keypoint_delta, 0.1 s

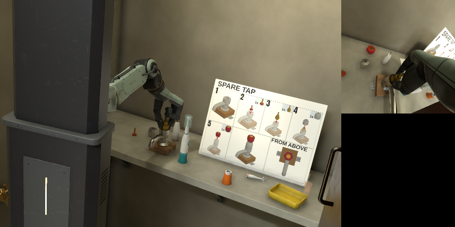R 53 644 1559, 0 100 -1, 85 0 52, 8, tips 20 37 148, 21 75 150, 8 52 79, -13 50 70. Camera 758, 4 36 93, 99 -11 0

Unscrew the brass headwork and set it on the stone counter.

R500499500510500502492500501t504534486i507466485m500501498r500501498
